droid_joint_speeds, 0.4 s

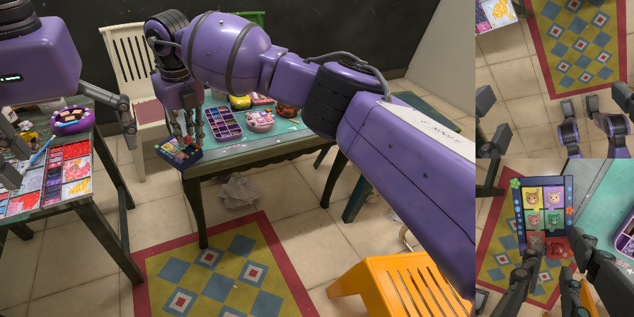R joints 118 44 -56 62 -107 97 27, 805 -73 82, 0 0 -100, 26 -97 0, 26. L joints 139 72 -71 112 105 -98 73, 598 94 251, 0 0 -100, 0 -100 0, 128. Torso joints 89. Camera 289 -27 494, 67 -24 -70, -33 -94 0

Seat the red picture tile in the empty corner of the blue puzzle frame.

[-0.02, -0.08, -0.07, -0.04, -0.07, -0.02, 0.09, 0.82, 0.00, 0.00, 0.00, 0.00, 0.00, 0.00, 0.00, 0.00, 0.000]
